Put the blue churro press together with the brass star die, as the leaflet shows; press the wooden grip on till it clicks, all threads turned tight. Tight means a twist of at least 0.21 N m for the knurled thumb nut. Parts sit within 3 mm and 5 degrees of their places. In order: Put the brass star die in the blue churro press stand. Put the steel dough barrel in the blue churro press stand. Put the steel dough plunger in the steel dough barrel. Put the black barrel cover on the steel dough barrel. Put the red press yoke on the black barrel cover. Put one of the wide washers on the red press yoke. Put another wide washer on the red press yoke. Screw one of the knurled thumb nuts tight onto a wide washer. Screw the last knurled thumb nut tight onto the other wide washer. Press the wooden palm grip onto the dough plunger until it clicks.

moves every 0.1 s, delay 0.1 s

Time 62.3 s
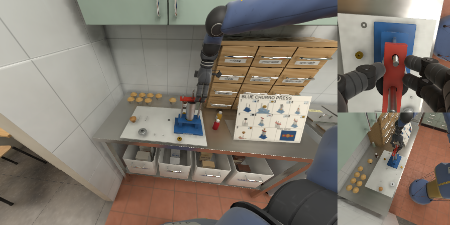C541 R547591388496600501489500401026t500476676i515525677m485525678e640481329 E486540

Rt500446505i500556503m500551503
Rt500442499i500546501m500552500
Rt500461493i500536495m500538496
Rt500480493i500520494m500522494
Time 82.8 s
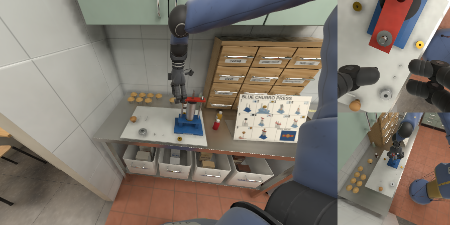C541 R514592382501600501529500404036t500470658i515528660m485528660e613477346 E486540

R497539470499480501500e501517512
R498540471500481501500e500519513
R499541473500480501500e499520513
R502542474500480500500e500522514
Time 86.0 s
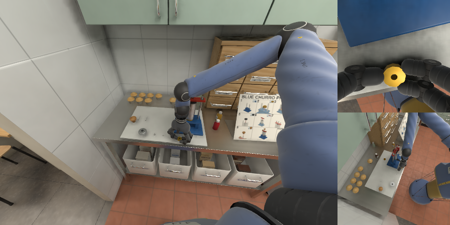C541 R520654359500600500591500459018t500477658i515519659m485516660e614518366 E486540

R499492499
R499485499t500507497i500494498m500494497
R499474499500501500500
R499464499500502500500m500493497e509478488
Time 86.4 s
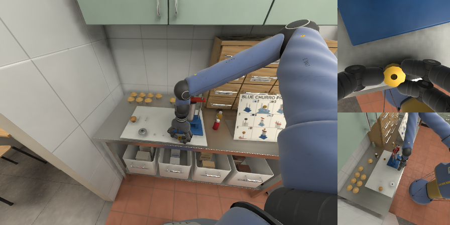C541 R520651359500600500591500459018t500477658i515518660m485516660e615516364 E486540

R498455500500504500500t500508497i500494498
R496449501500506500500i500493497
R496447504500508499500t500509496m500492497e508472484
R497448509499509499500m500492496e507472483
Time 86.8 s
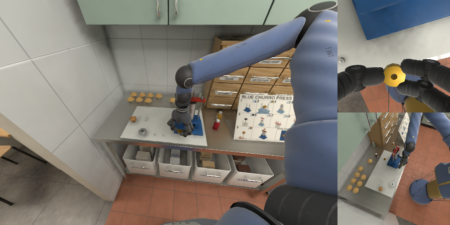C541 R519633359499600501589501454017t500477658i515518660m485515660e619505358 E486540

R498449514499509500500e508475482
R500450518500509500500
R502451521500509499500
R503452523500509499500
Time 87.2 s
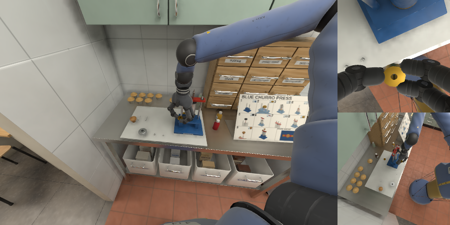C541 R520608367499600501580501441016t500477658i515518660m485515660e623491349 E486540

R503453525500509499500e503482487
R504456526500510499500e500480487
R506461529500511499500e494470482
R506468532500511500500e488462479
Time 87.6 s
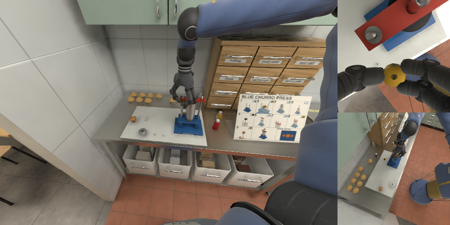C541 R521590377500600500572500431016t500477658i515518660m485515660e623484344 E486540

R505480528501509500500e489475487
R504493520501507499500
R502507510
R501513502
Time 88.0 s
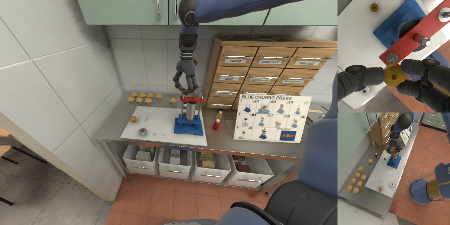C541 R524582390500600500561500421016t500477658i515518660m485515660e619474340 E486540

R500509498501501500500
hold
hold
R498498498
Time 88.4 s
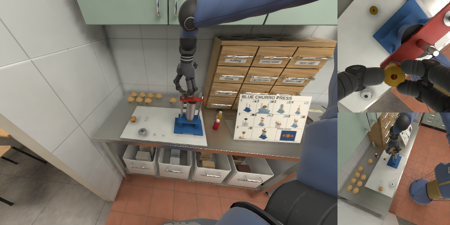C541 R524586390500600500560500420016t500477658i515518660m485515660e619476340 E486540

hold
hold
R499501499
R499504499
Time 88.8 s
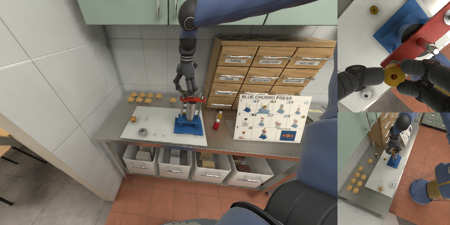C541 R524586390500600500560500420016t500477658i515518660m485515660e619476341 E486540

R499507498
R499508498
R499509498
R499511498500501500500
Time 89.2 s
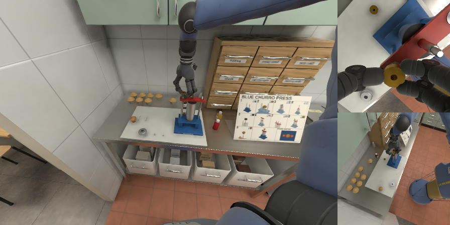C541 R524588390500600500560500420016t500477657i515517658m485514658e619477342 E486540

R499510499500506500500
R499508499500514500500e501506504
R500507498500527499500m500495500e502507504
R500506498500537499500e503510505
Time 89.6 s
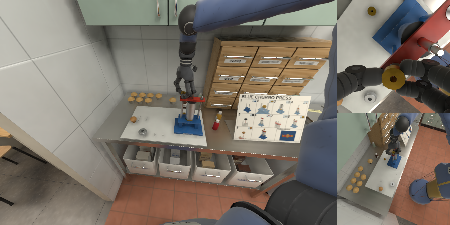C541 R524590391500600500547501412016t500477657i515517658m485513657e619479343 E486540

R499505499500542500500e504511505
R499499498500540500500t500508497i500491497m500495498e504508504
R499498497500524500500
R498498497500508500500
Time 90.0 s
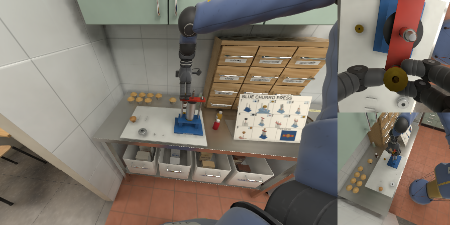C541 R524591390500600500491500400012t500480657i515518660m485511658e620481344 E486540

hold
hold
R498497498502500496500
R498495498503500492500
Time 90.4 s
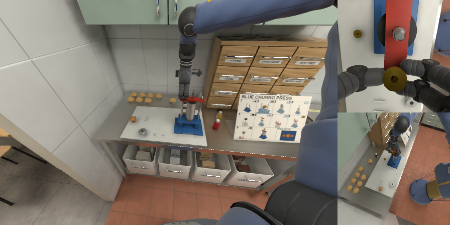C541 R524591390500600500488500401012t500479657i515517660m485511658e620481344 E486540

R497494498504499490500e468476500
R497494499504499489500e462468495
R498493499504500489500i500490495m500496497e463474497
R498493499504500490500e466483500
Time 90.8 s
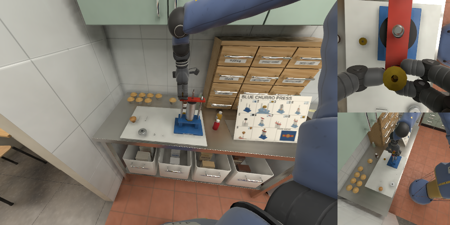C541 R525590390516599505489507401013t500479658i515518660m485511658e604469343 E486540

R498494499503500490500e467484499
R499495499503500491500t500506498i500491496m500497499e468484497
Rt500505499i500492496m500498500e481490498
R500497498501500498500
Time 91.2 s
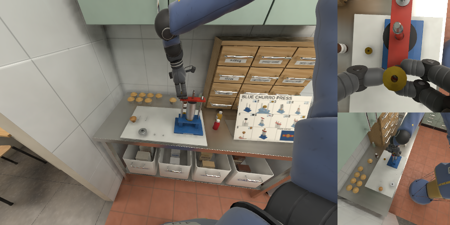C541 R525588391528595510490513401013t500479658i515518660m485511658e592462342 E486540

Rm500498499
hold
hold
hold
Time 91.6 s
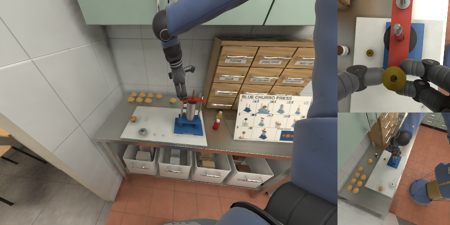C541 R525588391529595510490513401013t500479659i515517660m485511659e591462342 E486540

hold
hold
R499499498502500498500e494497499
R500499498503500497500e486491496
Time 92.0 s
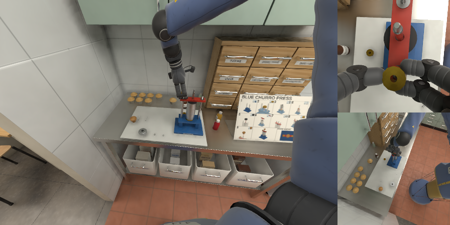C541 R525588391529595510490514401013t500479659i515517660m485511659e590461342 E486540

R499498498504500496500e483489494
R499498498504500496500e484490494
R500499498503500498500
hold
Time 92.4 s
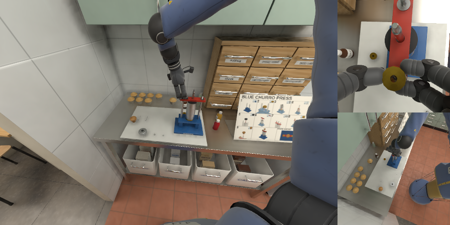C541 R525588391534593515491520402013t500479659i515517660m485511659e584456339 E486540

hold
R499498499
hold
hold
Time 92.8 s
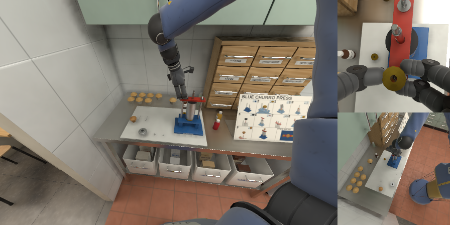C541 R526588391534593516491520402013t500479659i515517660m485511659e584456339 E486540

R499501498
R499504498
R499506499
R499506499
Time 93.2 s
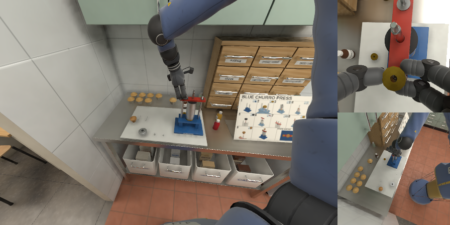C541 R525590391534593516491520402013t500479659i515517660m485511659e584457340 E486540

R499506498
R499506498
Ri500492496
Rt500508497i500491496m500499501
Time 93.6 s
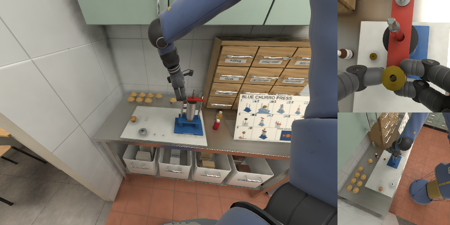C541 R525592391534593516491520402013t500478659i515517659m485509656e584459341 E486540

Rt500509496
R499503499500499499500i500491496
hold
hold
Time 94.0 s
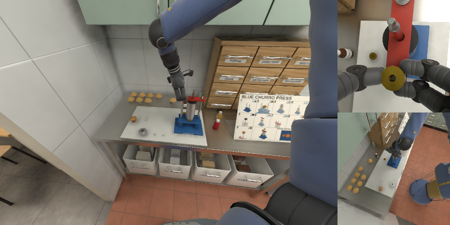C541 R525592391534593516492520402012t500478659i515516659m485509656e584459341 E486540

hold
R499497499502500497500e490496499
R499492499505500495500e484492496
R499490499506500495500e484492496
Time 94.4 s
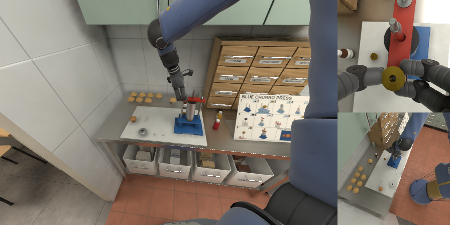C541 R525591391536592518493522403012t500479659i515517659m485510658e582458340 E486540

R499489498505500496500t500506497i500493496m500499500
R499491498
R499496498501500499500
hold
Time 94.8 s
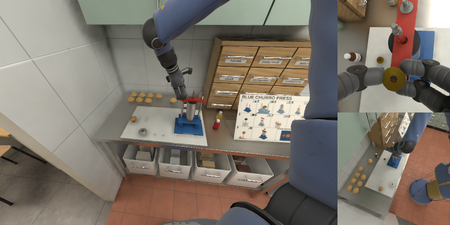C541 R526588391540589523494528404013t500479659i515517659m485511659e578454338 E486540

hold
hold
hold
R499498498500500502500
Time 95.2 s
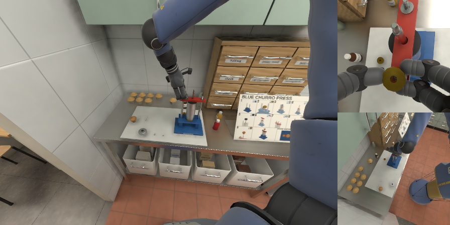C541 R526588391540589523494528404013t500479659i515517659m485511659e577454338 E486540

R499498498500500504500
R499498498499500504500
R499499498499500504500
hold
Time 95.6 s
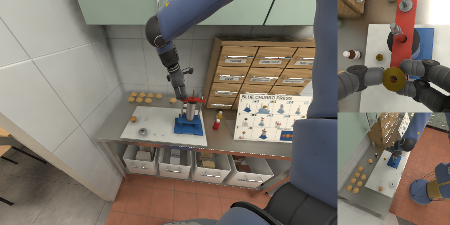C541 R525588391535591522492526404013t500479659i515517659m485511659e583455338 E486540

hold
R498498498
hold
hold
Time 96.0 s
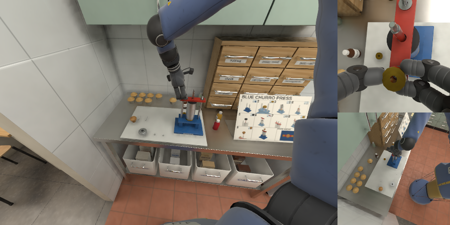C541 R525588391534591522492526404013t500479659i515517659m485511659e584455338 E486540

hold
R501499500
R501499500
hold
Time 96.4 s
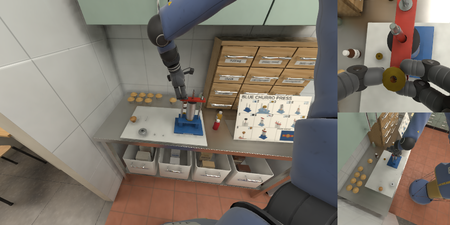C541 R525588391534591522492526404013t500479659i515517659m485511659e584455338 E486540

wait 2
R500502498
R500506498
R500509499
R499509499i500493497m500498499
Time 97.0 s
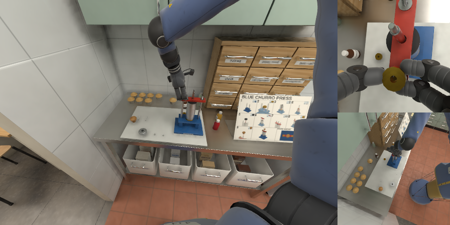C541 R526590391534591522492526404013t500479659i515517659m485511658e584456339 E486540

R499505498
Rt500507497
Rt500508496i500492497
Rt500509496i500491497
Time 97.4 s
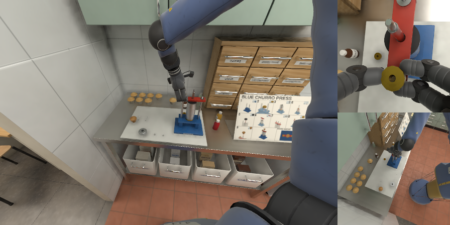C541 R526592391534592522492526404012t500478659i515517658m485509656e584458340 E486540

R500502499501499500500
hold
hold
R500498499501500496500
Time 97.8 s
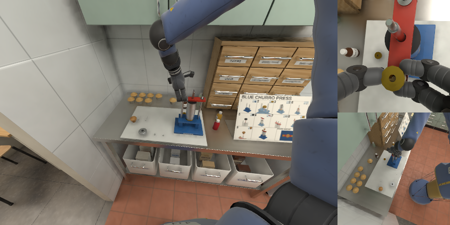C541 R526592391533592523493527404012t500478659i515516659m485509656e585458340 E486540

R499493499501500493500
R499490499501500493500e475492497
R499489498502500494500t500507496i500492496m500499500
R500492498502500496500t500505497i500493496m500499500
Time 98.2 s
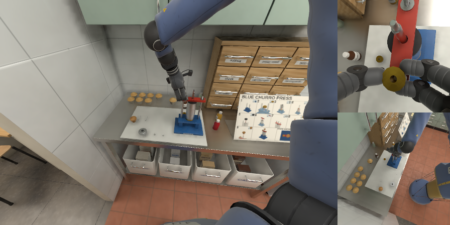C541 R526589391540588524495528404012t500479659i515517659m485511658e576454338 E486540

R500496498
Rt500506497i500492496
Rt500507496m500498499
Rt500508496i500491496m500497499
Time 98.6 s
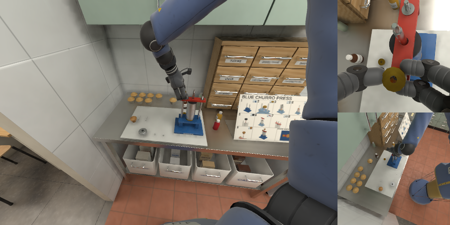C541 R526588391542587525496529405013t500479658i515517659m485511658e575454338 E486540

hold
hold
R501498499499500503500
R501498499498500506500
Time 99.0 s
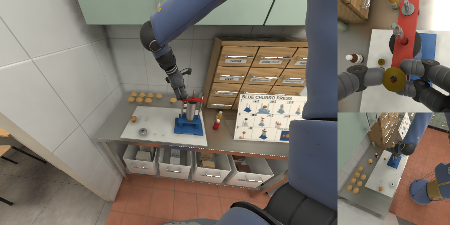C541 R526588391542587525496529405012t500479658i515517659m485511658e575454338 E486540

R501498499499500505500
hold
hold
R499501500
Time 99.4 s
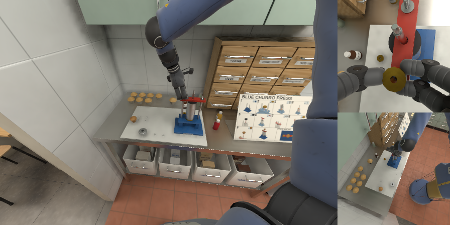C541 R526588391537590524494528404012t500479658i515517659m485511659e581455338 E486540

R499504500
R499506499t500507498i500492497m500498499
R499507499t500505498i500493497m500499499
R499507499t500505498
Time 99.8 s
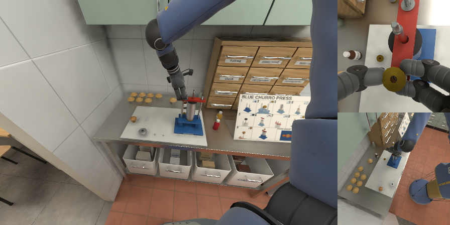C541 R526591392537590524494528404009t500481658i515514658m485510658e581456340 E486540

R499506498t500505497i500499500m500499499
R499505498t500506498i500497501m500497501
Ri500497500
Rt500504499i500496499m500498502
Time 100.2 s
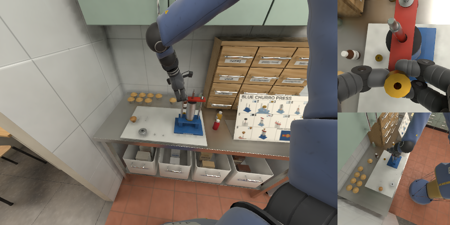C540 R526592392536590523494527404000t500487655i515510657m485506654e581457341 E486540

Rt500505499i500496499m500497502
hold
Rt500505499i500497500m500498502
Ri500497500m500497502
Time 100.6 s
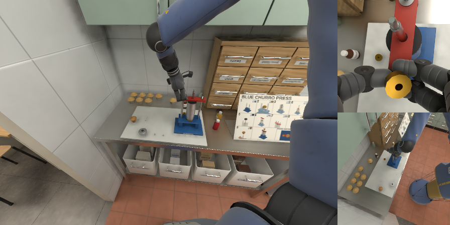C541 R526592392536590523494527404000t500489656i515507657m485503655e581457341 E486540

R500503499t500505498i500497500
Rt500505498
Rt500506498i500497500m500497501
hold
